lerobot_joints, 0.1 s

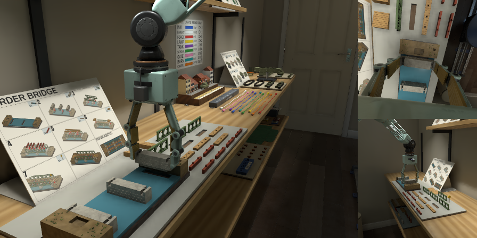R joints -24 52 78 0 50 114, 883 371 96, 0 0 -100, -100 1 0, 115. Torso joints 163. Camera 490 1019 430, 42 -86 -29, -90 -44 0
{"j1.pos": -23.6, "j2.pos": 52.4, "j3.pos": 77.7, "j4.pos": -0.1, "j5.pos": 50.1, "j6.pos": 114.3, "grip.pos": 65, "t1.pos": 163.2}

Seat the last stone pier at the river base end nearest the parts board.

{"j1.pos": -23.4, "j2.pos": 52.6, "j3.pos": 78.1, "j4.pos": 0.0, "j5.pos": 49.3, "j6.pos": 114.1, "grip.pos": 62, "t1.pos": 163.3}
